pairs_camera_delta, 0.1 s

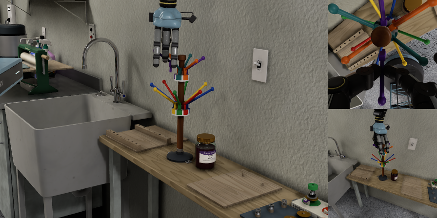R 5 -194 1594, -5 93 35, -1 35 -94, 2, tips 0 -14 175, 30 95 176, 0 11 178, -30 95 176. Camera 612, 1 -97 -25

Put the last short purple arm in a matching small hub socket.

position x=+3 y=+1 z=+0 rotation rx=+0.0 ry=-0.1 rz=+0.0 grip=-2 thumb thumb_x=+0 thumb_y=+19 thumb_z=-9 index index_x=+0 index_y=+1 index_z=+0 middle middle_x=+0 middle_y=-29 middle_z=-16 ring ring_x=+0 ring_y=+0 ring_z=+0
